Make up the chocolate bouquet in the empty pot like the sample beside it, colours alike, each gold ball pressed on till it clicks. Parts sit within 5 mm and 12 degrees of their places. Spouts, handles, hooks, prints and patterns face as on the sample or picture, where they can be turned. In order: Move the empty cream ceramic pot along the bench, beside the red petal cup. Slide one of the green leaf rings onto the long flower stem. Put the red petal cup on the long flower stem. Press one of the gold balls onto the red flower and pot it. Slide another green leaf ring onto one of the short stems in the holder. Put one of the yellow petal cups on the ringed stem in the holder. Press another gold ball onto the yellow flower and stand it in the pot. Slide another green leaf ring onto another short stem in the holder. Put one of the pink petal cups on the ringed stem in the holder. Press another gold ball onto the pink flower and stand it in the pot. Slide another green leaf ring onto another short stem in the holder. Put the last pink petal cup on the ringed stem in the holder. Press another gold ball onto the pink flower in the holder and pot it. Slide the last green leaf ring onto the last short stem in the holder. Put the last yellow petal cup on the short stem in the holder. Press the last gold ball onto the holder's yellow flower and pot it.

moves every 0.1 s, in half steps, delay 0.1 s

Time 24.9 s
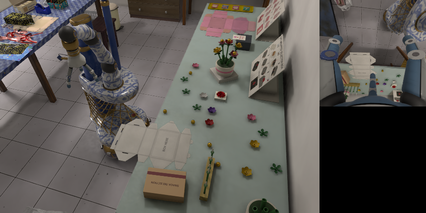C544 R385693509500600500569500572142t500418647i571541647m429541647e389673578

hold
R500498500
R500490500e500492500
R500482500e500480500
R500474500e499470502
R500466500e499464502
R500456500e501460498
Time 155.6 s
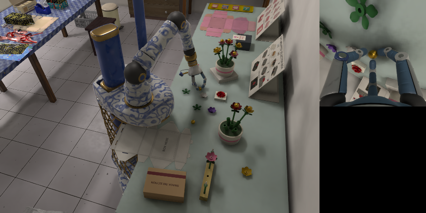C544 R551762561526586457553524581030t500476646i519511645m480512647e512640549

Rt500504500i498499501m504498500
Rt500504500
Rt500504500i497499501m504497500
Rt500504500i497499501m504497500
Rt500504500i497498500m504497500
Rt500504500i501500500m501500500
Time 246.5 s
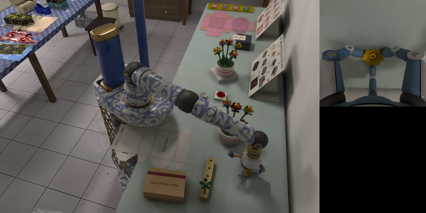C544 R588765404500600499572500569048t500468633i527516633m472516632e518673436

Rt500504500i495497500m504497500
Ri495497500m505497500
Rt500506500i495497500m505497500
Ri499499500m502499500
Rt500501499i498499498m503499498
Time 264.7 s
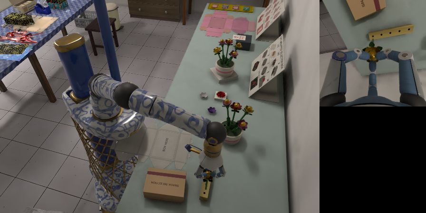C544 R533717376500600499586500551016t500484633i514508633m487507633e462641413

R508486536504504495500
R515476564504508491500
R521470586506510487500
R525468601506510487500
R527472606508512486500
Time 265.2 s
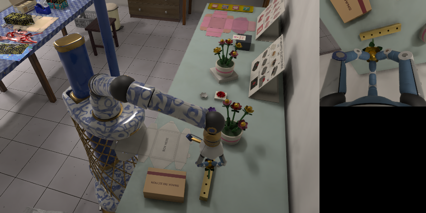C544 R537712389506600502589494546015t500484633i514508633m487507633e459634416

R526478608509512484500
R526482608509510484500
R526484610509510484500e490468526
R526488610509512484500e492470527
R526492608509512484500
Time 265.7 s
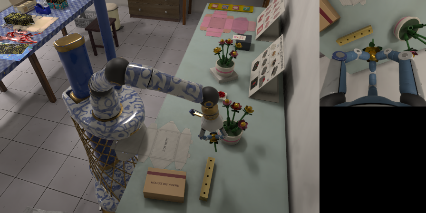C544 R545707418520598507591479536015t500484633i514508633m487507633e455622425

R528496609509512484500
R526502608507510484500
R523504600506510485500
R519506576507508490500
R513506550505504494500
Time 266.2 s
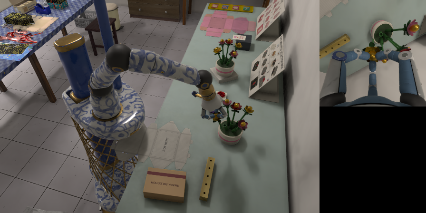C544 R553706447535593509590464524015t500484633i514508633m487507633e457615435

R505502522
R501500507501500498500
hold
hold
hold
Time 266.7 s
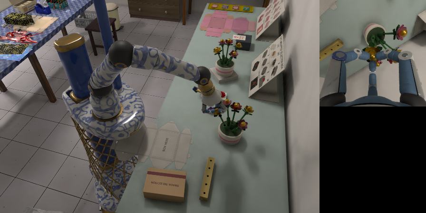C544 R555707453538592511589460522015t500484633i514508633m487507633e458614438

R502506501
R507514503
R507518503
R505516502499502497500
R506516501
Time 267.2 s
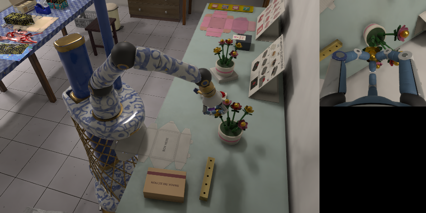C544 R556710454538592511589460522015t500484633i514508633m487507633e460616438

R508516501500500500500
R512524503
R512528503
R509526504
R507520503t500511492i484491488m516491487
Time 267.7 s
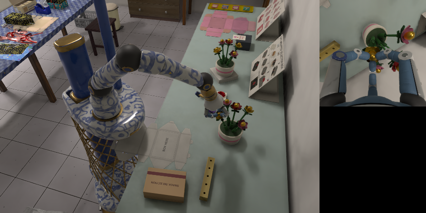C544 R559716454539592510589460521015t500484633i514508633m487507633e464619438

Rt500504497i494497496m506497496
R502502501t500499500i501500500m499500500
Rt500498500i501501500m499501500
R500500500t500498500i502501500m498501500
Rt500497500i503502500m497502500
Rt500496500i504502500m495503500
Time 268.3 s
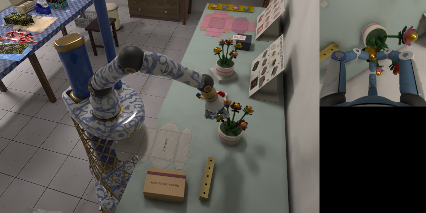C544 R560718455539592510589460521017t500483633i515508633m486507633e466620438

hold
hold
hold
R498496499
R495486498
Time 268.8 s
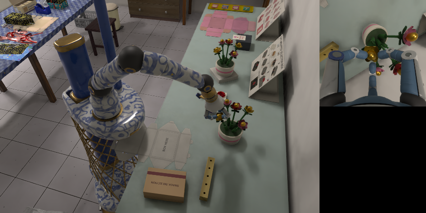C544 R560718455539592510589460521027t500478633i519510633m481510633e466620438

R490472498499500502500t500498500i502502500m498501500
R488452497496500509500t500492500i507504500m493504500
R490434498495500517500t500488502i511507503m489507503e491490509
R496426498492500527500t500487507i514508510m486509510
R501428498492500534500t500487512i510506510m490506510
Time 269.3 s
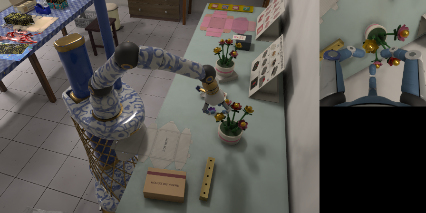C544 R557706454531595508592468522046t500469634i527515635m473515635e463617439

R504428502491500535500i508505508m492505508
R504432502490500533500i504502504m496502504
R504444502492500527500
R501462503494500519500
R500482500495500511500t500499500
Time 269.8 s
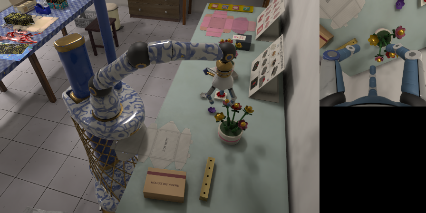C544 R557690454505600502597494523069t500458646i537521645m463522645e473621446

R500494500t500499500
hold
hold
hold
hold
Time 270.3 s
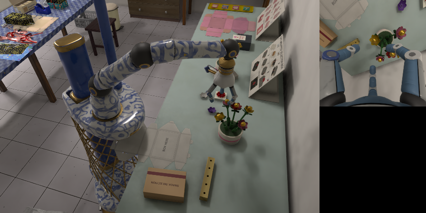C544 R557688454500600500597500524070t500457645i537521645m463522646e476623448

hold
hold
hold
hold
hold
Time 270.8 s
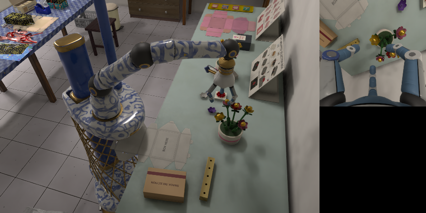C544 R557688454500600499597500524070t500457645i537521645m463522646e476623448

done
